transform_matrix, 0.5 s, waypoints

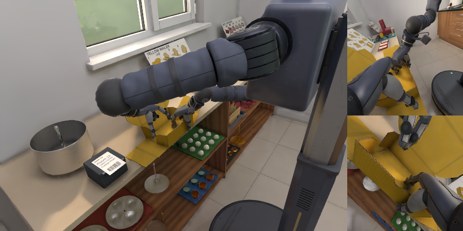R 462 -7 796, 3 -5 -100, 97 24 1, 59, tips 15 16 127, 23 97 126, 6 84 125, -10 40 61, -21 40 55. L 456 143 894, -39 -21 -89, -7 98 -20, 96, tips 15 12 123, 24 -106 124, 6 -106 125, -10 -41 66, -22 -39 60. Base. Camera -120 715 1433, 56 -64 -52, -78 -62 -8
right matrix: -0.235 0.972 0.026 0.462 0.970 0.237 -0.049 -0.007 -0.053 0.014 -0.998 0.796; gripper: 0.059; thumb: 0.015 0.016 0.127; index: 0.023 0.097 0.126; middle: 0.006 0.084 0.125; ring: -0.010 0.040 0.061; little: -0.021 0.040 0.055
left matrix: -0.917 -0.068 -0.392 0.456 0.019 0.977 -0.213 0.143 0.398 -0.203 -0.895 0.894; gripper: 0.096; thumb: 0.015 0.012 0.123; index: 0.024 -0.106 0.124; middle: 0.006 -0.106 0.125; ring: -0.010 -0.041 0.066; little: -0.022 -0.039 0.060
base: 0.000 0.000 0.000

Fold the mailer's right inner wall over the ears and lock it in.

right matrix: -0.234 0.972 -0.017 0.462 0.970 0.232 -0.069 -0.010 -0.064 -0.033 -0.997 0.785; gripper: 0.061; thumb: 0.016 0.010 0.125; index: 0.023 0.087 0.125; ring: -0.011 0.042 0.057; little: -0.021 0.041 0.053
left matrix: -0.916 -0.070 -0.395 0.458 0.017 0.977 -0.213 0.143 0.400 -0.201 -0.894 0.892; middle: 0.007 -0.106 0.125; little: -0.021 -0.039 0.060
